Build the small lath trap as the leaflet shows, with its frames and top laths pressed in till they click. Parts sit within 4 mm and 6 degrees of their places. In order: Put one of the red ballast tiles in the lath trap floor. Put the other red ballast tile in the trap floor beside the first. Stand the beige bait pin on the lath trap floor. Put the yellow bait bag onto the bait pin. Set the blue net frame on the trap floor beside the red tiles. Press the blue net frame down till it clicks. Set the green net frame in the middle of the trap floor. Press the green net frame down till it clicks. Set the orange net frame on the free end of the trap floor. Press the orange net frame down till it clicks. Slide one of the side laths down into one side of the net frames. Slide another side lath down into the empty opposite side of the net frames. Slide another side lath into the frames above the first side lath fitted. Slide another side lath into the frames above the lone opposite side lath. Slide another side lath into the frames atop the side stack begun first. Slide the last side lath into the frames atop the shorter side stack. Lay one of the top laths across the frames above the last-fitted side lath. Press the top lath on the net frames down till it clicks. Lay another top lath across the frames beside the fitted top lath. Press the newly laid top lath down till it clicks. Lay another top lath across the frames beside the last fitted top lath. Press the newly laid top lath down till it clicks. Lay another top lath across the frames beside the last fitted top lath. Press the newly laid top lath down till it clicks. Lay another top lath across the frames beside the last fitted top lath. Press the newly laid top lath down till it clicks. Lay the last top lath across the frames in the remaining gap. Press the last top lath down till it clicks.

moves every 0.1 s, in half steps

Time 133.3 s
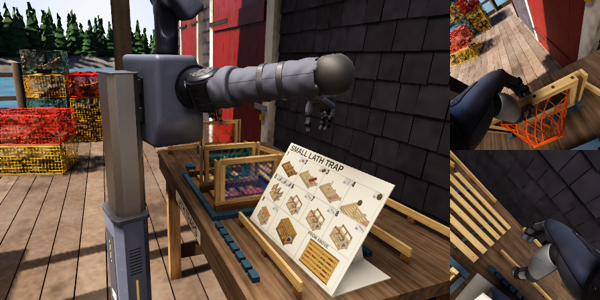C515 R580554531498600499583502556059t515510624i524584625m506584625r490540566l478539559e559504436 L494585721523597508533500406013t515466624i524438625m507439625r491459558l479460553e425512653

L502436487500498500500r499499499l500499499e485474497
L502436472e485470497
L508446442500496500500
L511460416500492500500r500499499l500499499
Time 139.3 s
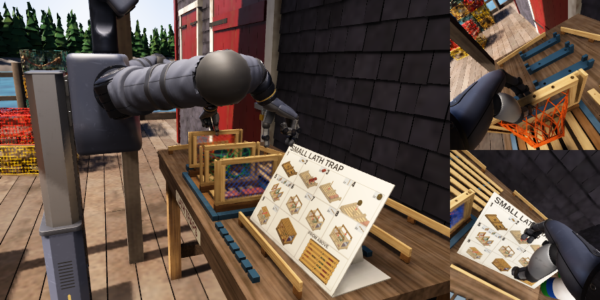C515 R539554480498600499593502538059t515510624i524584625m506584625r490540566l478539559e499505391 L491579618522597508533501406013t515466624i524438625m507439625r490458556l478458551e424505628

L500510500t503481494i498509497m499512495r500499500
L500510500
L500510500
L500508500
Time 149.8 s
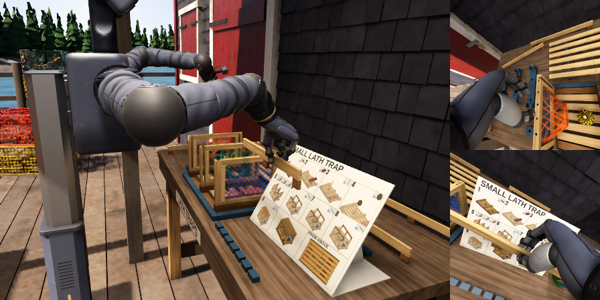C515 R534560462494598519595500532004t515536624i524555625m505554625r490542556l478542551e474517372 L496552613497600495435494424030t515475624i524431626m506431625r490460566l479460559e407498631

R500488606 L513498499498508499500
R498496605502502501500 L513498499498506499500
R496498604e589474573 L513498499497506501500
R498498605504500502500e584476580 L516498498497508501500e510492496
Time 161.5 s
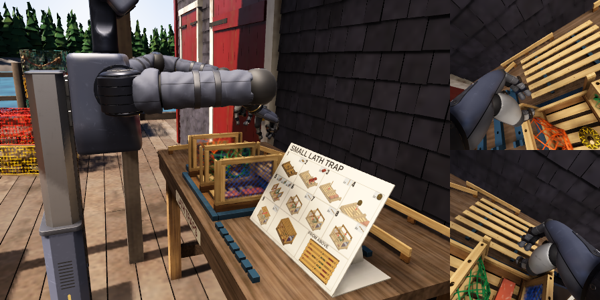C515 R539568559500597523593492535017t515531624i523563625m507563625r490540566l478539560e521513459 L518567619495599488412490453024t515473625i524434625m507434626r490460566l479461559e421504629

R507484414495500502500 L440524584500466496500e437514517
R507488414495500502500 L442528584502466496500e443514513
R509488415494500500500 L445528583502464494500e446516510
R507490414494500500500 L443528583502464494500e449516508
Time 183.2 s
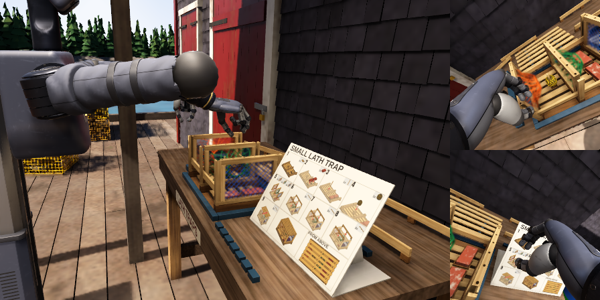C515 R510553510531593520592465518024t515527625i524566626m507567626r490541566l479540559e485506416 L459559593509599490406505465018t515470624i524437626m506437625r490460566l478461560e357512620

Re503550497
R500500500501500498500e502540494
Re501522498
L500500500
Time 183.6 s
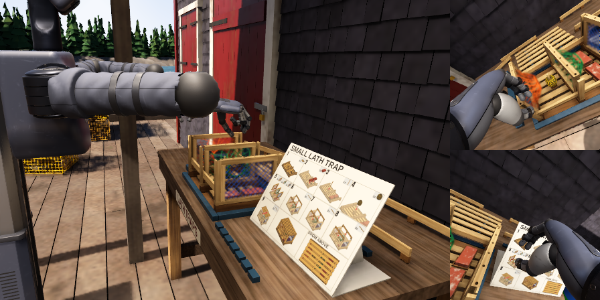C515 R510553510532593520592465518024t515527625i524566626m507567626r490541566l479540559e486514415 L459559593509599490406505465018t515470624i524437626m506437625r490460566l478461560e357512620

hold
hold
hold
B505500495
R500500500 B515500483
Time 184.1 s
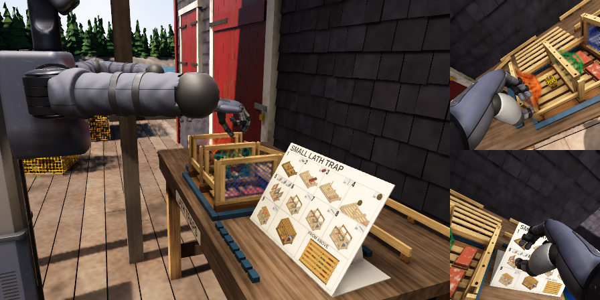C515 R511553510532593520592464518024t515527625i524566626m507567626r490541566l479540559e486515415 L460559593509599490406505466018t515470624i524437626m506437625r490460566l478461560e358512621

B526499469
R513506499 L513504499 B537499456
B547498446
B555497437
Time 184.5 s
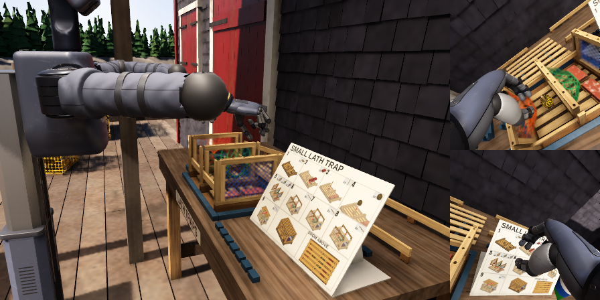C515 R528553496535593516593464506024t515527625i524566626m507567626r490541566l479540559e492515405 L488559585508599489403505478018t515470624i524437626m506437625r490460566l478461560e391512625

R503502497 B560496431
B562496429
L501498496 B562496429
B560496431
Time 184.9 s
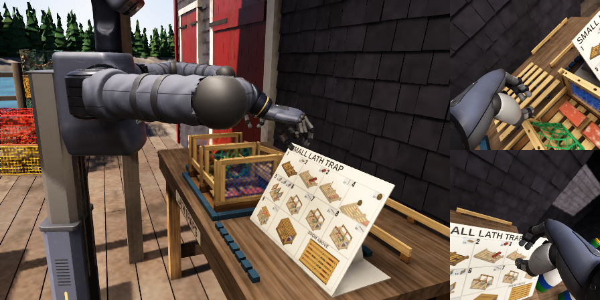C515 R554553468537593508592464486024t515527625i524566626m507567626r490541566l479540559e498515387 L535559563505599487400505500018t515470624i524437626m506437625r490460566l478461560e448512624

B556496436
B549497444
B540498455
B530498467
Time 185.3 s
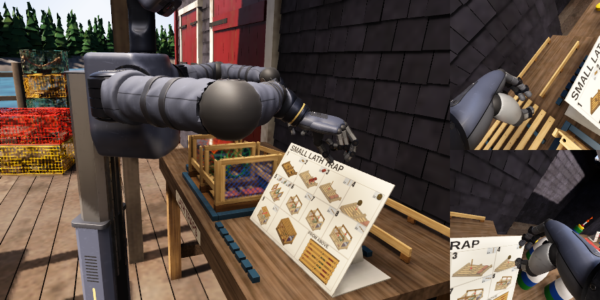C515 R571554441537593502589465470024t515527625i524566626m507567626r490541566l479540559e501515372 L570560538502599487402504517018t515470624i524437626m506437625r490460566l478461560e494512614

L491496505 B518499479
R493496505 B507499494
R493496507 L491498508 B502499506
L491498506 B503499516
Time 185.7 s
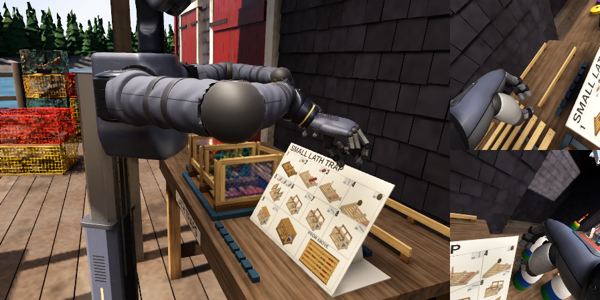C515 R574553437538593501588465467024t515527625i524566626m507567626r490541566l479540559e503515370 L575559534502599487402505520018t515470624i524437626m506437625r490460566l478461560e502512612

B506499527
R506502501 L504502501 B508500539
B511500549
R502500504 B513500557
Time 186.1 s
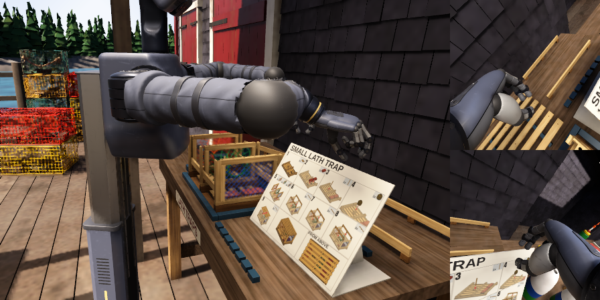C515 R582553452537593505591465477024t515527625i524566626m507567626r490541566l479540559e519515377 L572559548504599487401505509018t515470624i524437626m506437625r490460566l478461560e491512618

B514500565
R498498504 B515500573
R498500502500498500500 L498500502 B517501577
B518501581
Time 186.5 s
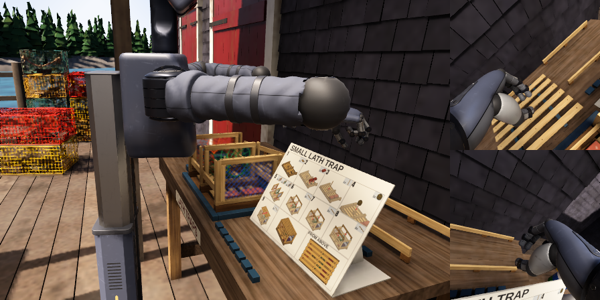C515 R592553482536593512593464496024t515527625i524566626m507567626r490541566l479540559e546515396 L563559575507599488401505489018t515470624i524437626m506437625r490460566l478461560e470512626

R502500500 B518501582
B517501581
R498498501 B517501579
B516501575
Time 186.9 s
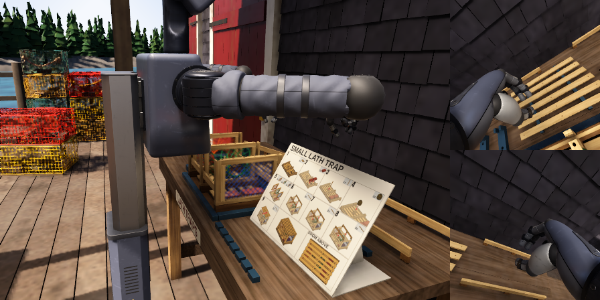C515 R597553518532593520592465519024t515527625i524566626m507567626r490541566l479540559e572515423 L546560601509599490406505466018t515470624i524437626m506437625r490460566l478461560e443512629

L498498499 B515501569
B514501562
B512500553
R500500496 B509500543
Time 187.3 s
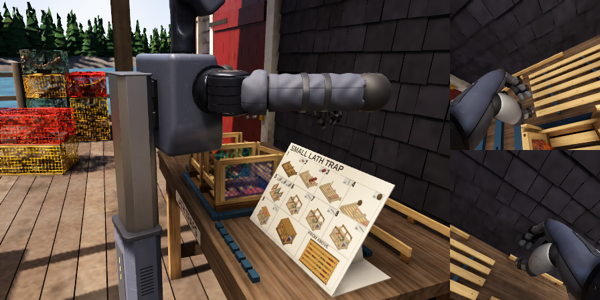C515 R594553547527593526587465535024t515527625i524566626m507567626r490541566l479540559e587515449 L529559619511599492414505449018t515470624i524437626m506437625r490460566l478461560e423512627

L499498497 B507500533
L501498496 B505500521
R501498496500502500500 B503500509
L502500497
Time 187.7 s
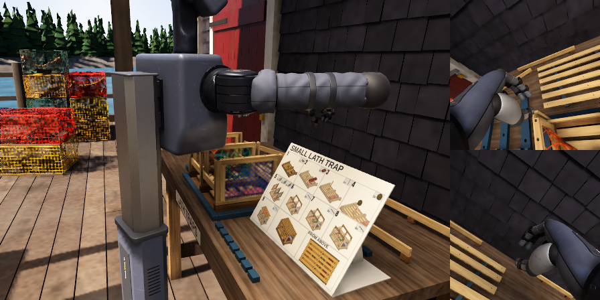C515 R591553558526593527584465541024t515527625i524566626m507567626r490541566l479540559e591515459 L521559625511599492418505443018t515470624i524437626m506437625r490460566l478461560e415512625

R502500497
hold
hold
L500500500
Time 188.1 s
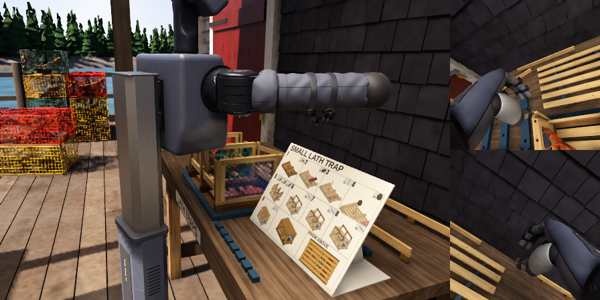C515 R592553557526593527584465541024t515527625i524566626m507567626r490541566l479540559e591515459 L522559625511599493418505443018t515470624i524437626m506437625r490460566l478461560e415512625

hold
hold
hold
hold
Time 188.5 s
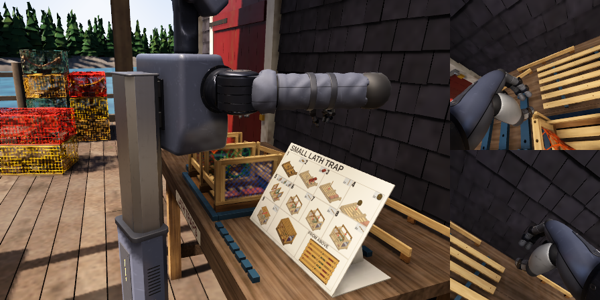C515 R592553557526593527584465541024t515527625i524566626m507567626r490541566l479540559e591515459 L522559624511599493418505443018t515470624i524437626m506437625r490460566l478461560e416512626

R520516483499500504500 L496498502
R543532465498500506500 L493498502502500501500
R561542451497502508500 L493496502502498504500
R570546445497502510500e494512431 L493494502
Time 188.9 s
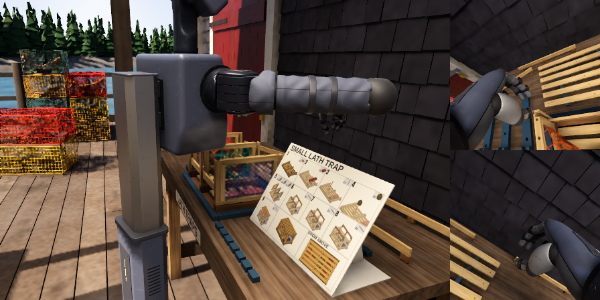C515 R602560549521594525586470541024t515527625i524566626m507567626r490541566l479540559e591518450 L520559625510599493418504443018t515470624i524437626m506437625r490460566l478461560e415512625

R572550443497502510500e491508431 L492494504502500504500
R570548445497502510500 L491496506
R569548447497502510500 L490496507503498502500
R570550445496502509500 L490496507502498504500
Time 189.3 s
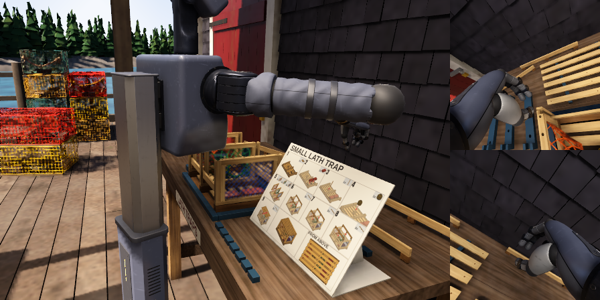C515 R617571537514596523589478540024t515527625i524566626m507567626r490541566l479540559e589521436 L518558627508600495418504442018t515470624i524437626m506437625r490460566l478461560e414513625

R570550445496502509500 L492494504
R572550443497504510500e489502467 L492494504500500503500
R572550443498504509500 L489496504502500504500
R570548445498502509500 L489496504
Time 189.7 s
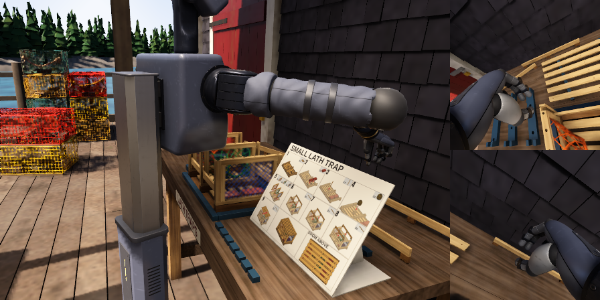C515 R633583524507598521591486538024t515527625i524566626m507567626r490541566l479540559e586522428 L516557628505600496418502442018t515470624i524437626m506437625r490460566l478461560e413512625

R568550445497502510500 L491496506503498502500
R569548447497504510500 L491494506
R569552447497504510500 L492496504502500504500
R569552447497502508500 L492496504
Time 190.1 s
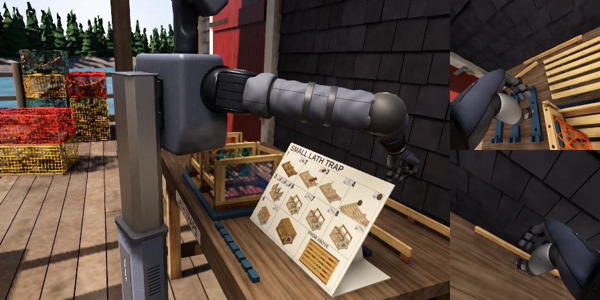C515 R648594512499598519593494537024t515527625i524566626m507567626r490541566l479540559e585525427 L514556629503600498419501442018t515470624i524437626m506437625r490460566l478461560e412512624

R569552447497502508500e507508520 L492494507500500503500
R569552447497502510500 L491494506502498504500
R568552448498502509500 L491496506
R564556450498504509500 L492496504502500501500
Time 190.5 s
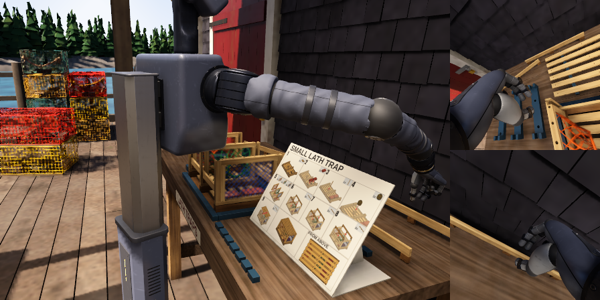C515 R662606500492598517594502535024t515527625i524566626m507567626r490541566l479540559e587528433 L512555630501600499419500441018t515470624i524437626m506437625r490460566l478461560e411512624

R551552461498502506500 L494496505500500503500
R535542473498502503500 L496498502500500503500
R516524485 L497500500
hold
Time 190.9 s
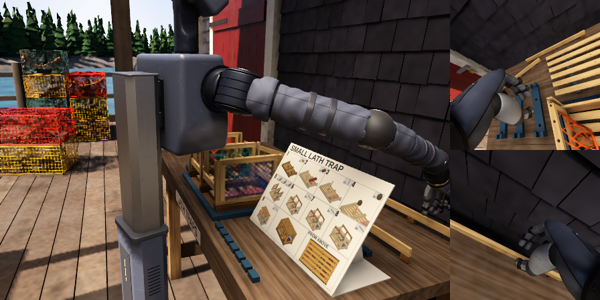C515 R669614495489598516594505534024t515527625i524566626m507567626r490541566l479540559e587536440 L512554631500600499419500441018t515470624i524437626m506437625r490460566l478461560e411512624

hold
hold
R500520500
R499538502
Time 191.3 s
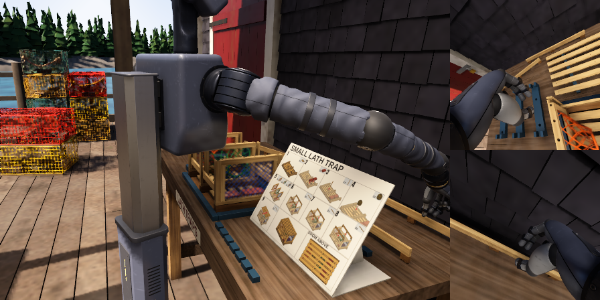C515 R668616495489598516594505534024t515527625i524566626m507567626r490541566l479540559e587537441 L511554631500600499419500441018t515470624i524437626m506437625r490460566l478461560e411512624

R499542502
R500532500
R498518499
R500506500
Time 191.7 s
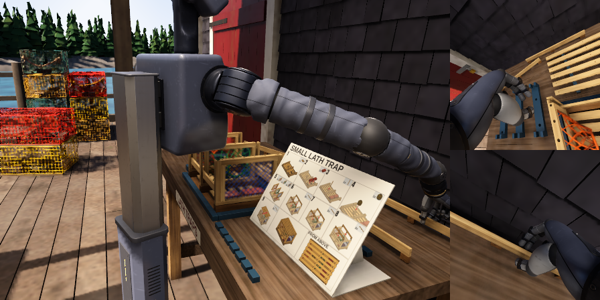C515 R668622495489598516594505534024t515527625i524566626m507567626r490541566l479540559e587541444 L512554631500600499419500441018t515470624i524437626m506437625r490460566l478461560e411512624

hold
Rt500507500i500495500m500495500
Ri500494500m500494500
Rt500507500i500494500m500494500
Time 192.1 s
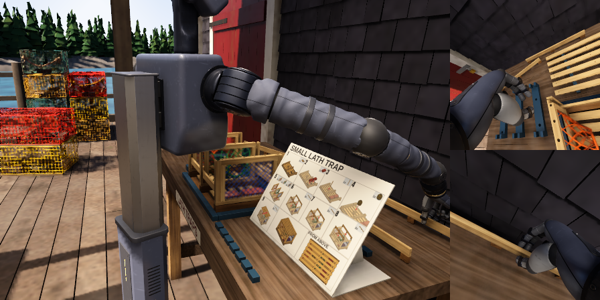C515 R668622495489598516594505534014t515533625i524561626m507562626r490541566l479540559e587542444 L512555631500600499419500441018t515470624i524437626m506437625r490460566l478461560e411512624

Rt500506500i500494500m500494500
Rt500506500i500494500m500494500
Rt500506499i500494499m500494499
Rt500504499i500498499m500498499
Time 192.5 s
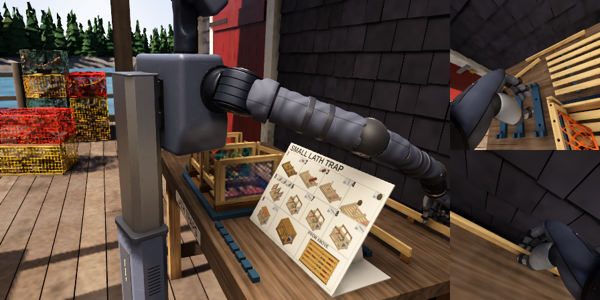C515 R668622495489598516594504534006t515536626i524556626m507557626r490541566l479540559e587542444 L511554631500600499419500441018t515470624i524437626m506437625r490460566l478461560e411512624

Rt501511496i499495498m499496497r500500498
Rt502519493i498492497m499493496r500500497l500500497
Rt502522491i498489496m499490495
Rr500500497
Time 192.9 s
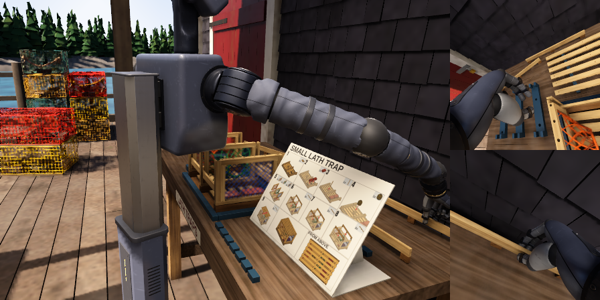C515 R668622495489598516594505534004t515538624i524557626m506557625r490541563l479540557e587542444 L512554631500600499419500441018t515470624i524437626m506437625r490460566l478461560e411512624

Rr500500497l501501498
Ri497489496r500500497l501501498
Rr500500497l500501498
hold
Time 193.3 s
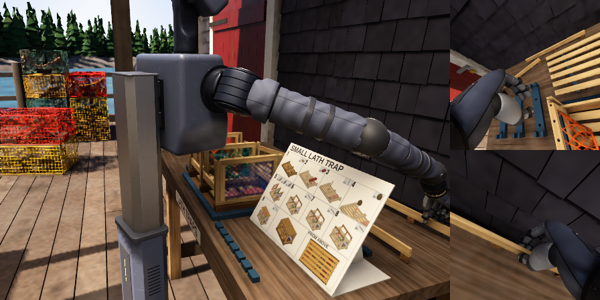C515 R668622495489598516594505534004t515538624i524556626m506557625r490541560l479541554e587542444 L512554631500600499419500441018t515470624i524437626m506437625r490460566l478461560e411512624

R500494500r500501497l500500498 Lt500504500i500495499m500496500
R500472500 L505498494500502500500t500506500i500494499m500494500
R498446499r500501498l500501498 L508498486500504500500i500495500
R494430501e508450469 L507498483498506499500
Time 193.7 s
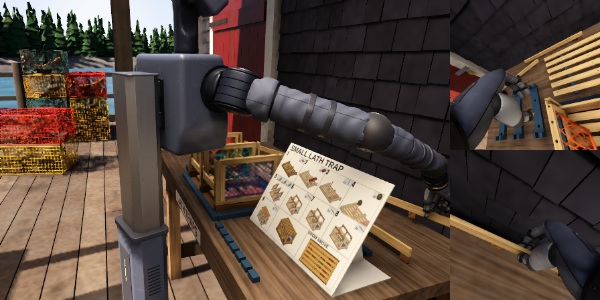C515 R668614495490598516594504534004t515538624i524557626m506557625r490541557l478541552e587538441 L513554629500600499418499443029t515475624i524431625m506431625r490460566l478461560e412512624

R488424506502500501500r499501498l500501499 L507498483498506499500
R461430523502500504500 L507498483498506499500
R433444537501502506500 L508498486
R418456547501504506500 L508498489500504500500
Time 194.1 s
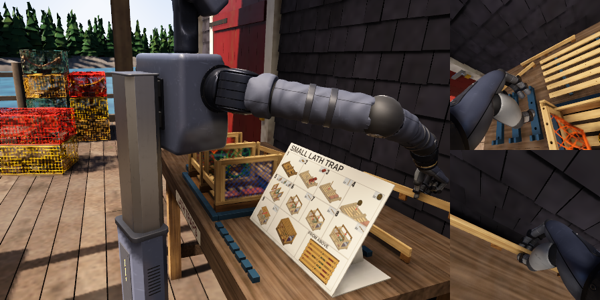C515 R658600501488598517594506533004t515538624i524557626m506557625r490542556l478542551e587527432 L515554625501600498416499446030t515475624i524431625m506431625r490460566l478461560e413511625

R414466549504504505500 L506498489500504500500
R412470549504502505500 L506500489498504499500
R412470549502502507500e498478489 L506498489500504497500
R412470552 L507498488501504498500
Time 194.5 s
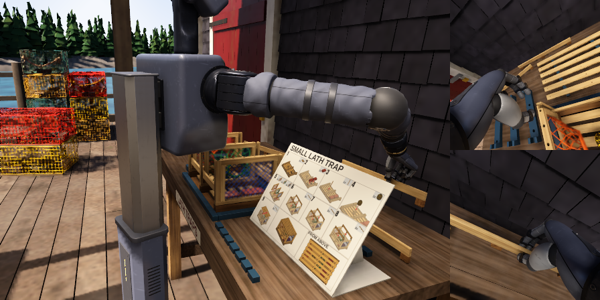C515 R639594512485597519595509531004t515538624i524557626m506557625r490542556l478542551e586522427 L516554623501600498414500449030t515475624i524431625m506431625r490460566l478461560e414511625

R410472551502502504500 L508498486500506500500
R410472551 L510498483498506499500
R412472549502502501500 L511498481498506499500e510490503
R413470550 L511498481498508499500
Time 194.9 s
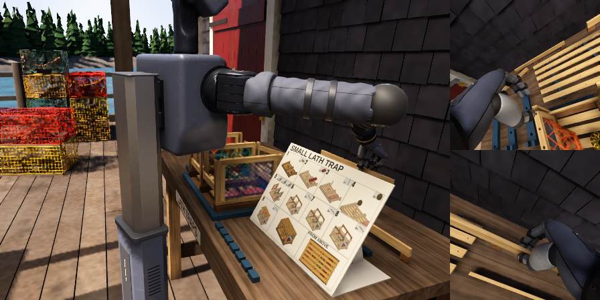C515 R619587523485597520595509530004t515538624i524557626m506557625r490542556l478542551e586520428 L519553619502600497412500453030t515475624i524431625m506431625r490460566l478461560e416510626

R413470550502502501500 L510498483498508499500
R410472551 L509500484497506500500
R410472551503500500500t503520492i497488495r500501500e512492541 L508498486498504499500
R410472551e513486550 L507498488498504499500
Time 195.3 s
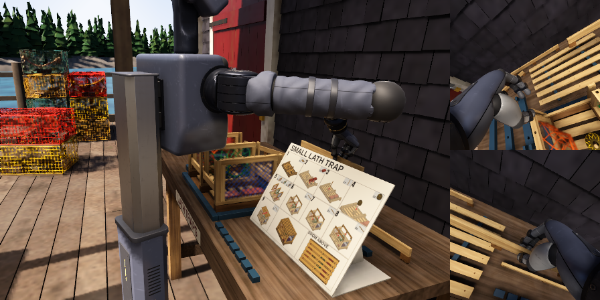C515 R599581535485597522595508529003t515538624i523557626m506557625r490543556l478542551e589519436 L520553616502600496410500457030t515475624i524431625m506431625r490460566l478461560e418510626

R412472549 L507498488500506500500
R413470550501500498500 L507498488500506500500
R413472550 L507500488498504499500
R410472551502502501500e505488581 L506498489498504499500
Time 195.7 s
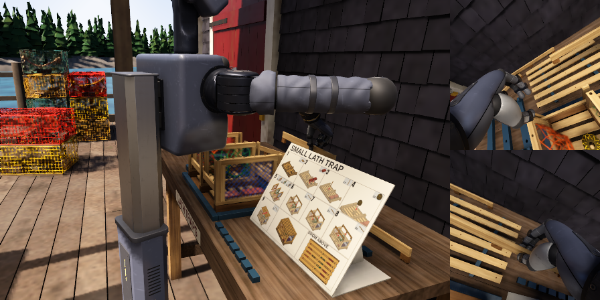C515 R580575546486596522596507529003t515538624i523557626m506557625r490543556l478542551e591517450 L522553613502600495408500460030t515475624i524431625m506431625r490460566l478461560e420509627

R410472551502502501500e501488586 L506498489
R412470549e495486591 L506500489500504500500
R412470549501500498500e488486598 L504500491
R413472550e482488599 L504498491498504499500
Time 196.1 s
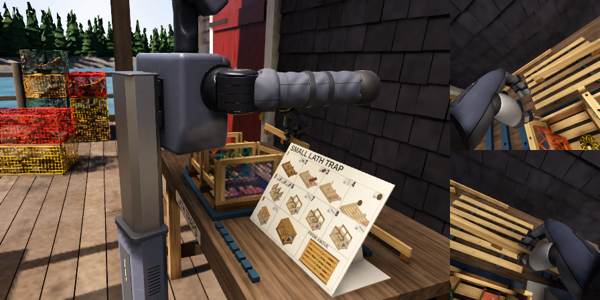C515 R561568557487596524596506528003t515538624i523557626m506557625r490543556l478542551e590514471 L523553611502600495407500463030t515475624i524431625m506431625r490460566l478461560e421508627

R414476549503500500500e474486595 L504500491
R422478542 L506500492498502499500
R433480537 L506500492500504500500
R445484531 L504500491
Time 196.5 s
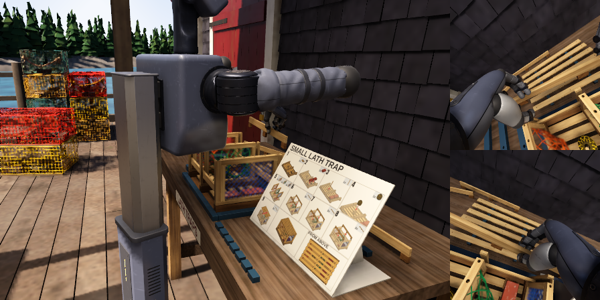C515 R544564567487596524596505528003t515538624i523556626m506557625r490543556l478542551e584512490 L524553609502600494406500465030t515475624i524431625m506431625r490460566l478461560e423509627

R456490522 L503502492
R471494516 L501504496
R482498511 L501504498
R491500506 L501502498498502499500
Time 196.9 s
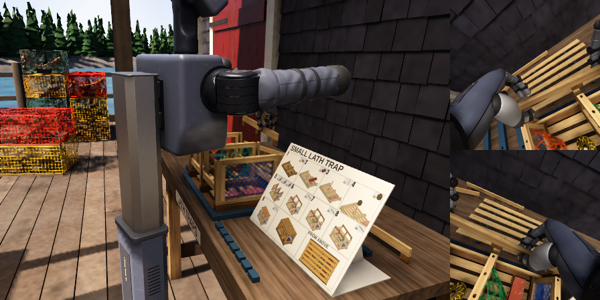C515 R538563570487596524596505528003t515538624i523556626m506557625r490543556l478542551e580512498 L525553608502600494406500465030t515475624i524431625m506431625r490460566l478461560e423509628

R497500500503502500500
L500500500500500500500
R501500498500500500500
hold
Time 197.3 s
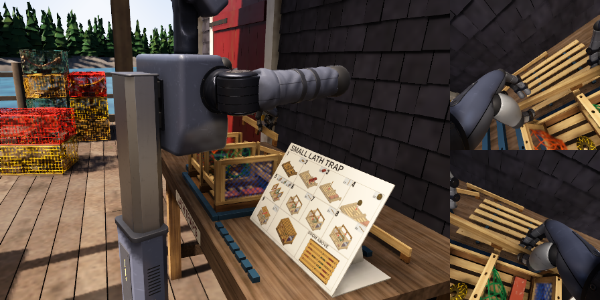C515 R538563570488596525596505527003t515538624i523556626m506557625r490543556l478542551e580512498 L525554608502600494406500466030t515475624i524431625m506431625r490460566l478461560e423509627

R500500500
R500502500
R498514499501496496500t502520492m500491496 L500510497t501495499i500503499m500502499l501500499
R498524499500490490500 L500522497t500498500i500502500m500502500l501500500
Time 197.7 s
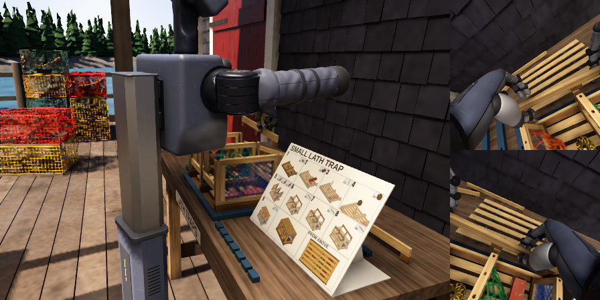C515 R538565570490596525596503529003t515538624i523556626m507557625r490543556l478542551e580512498 L525555608502600494406500466026t515473624i524433625m506432625r490460566l479461559e423509628

R497526500501490488500 L500532500t501494499i499503499m500503499r500500499l500500499
R497522500502492491500 L500540500t501488497i499506498m500506498r500500497l500500498
R497512500501494496500e499496502 L500544500t500502500i500499500m500499500r500500501l500500501e502508501
R498504499 L500542500t500499500i500500501m500501500r500500501l501500500e502504501
